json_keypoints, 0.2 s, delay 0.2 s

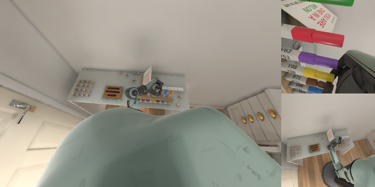R 296 -370 148, -61 -64 -47, 69 -72 9, 2, tips 23 40 128, 24 68 131, 8 53 81, -13 50 72. Base. Head -33 62. Camera 84 -35 775, 39 -25 -88, -54 -84 0
{"arm": {"points": [369.4, -293.4, 205.0, 288.9, -362.1, 147.5, 303.8, -377.9, 149.5], "thumb": [23.4, 39.6, 128.3], "index": [24.4, 68.4, 130.9], "middle": [8.1, 52.6, 81.0], "ring": [-13.4, 50.0, 71.8]}, "base": [0.0, 0.0, 0.000], "head": [-0.576, 1.084]}

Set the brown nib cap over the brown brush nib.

{"arm": {"points": [369.3, -293.4, 202.4, 289.4, -362.7, 144.8, 303.3, -377.3, 146.7], "thumb": [23.8, 42.4, 127.4], "index": [25.3, 65.4, 129.5], "middle": [8.1, 52.7, 80.7], "ring": [-13.5, 50.2, 71.5]}}
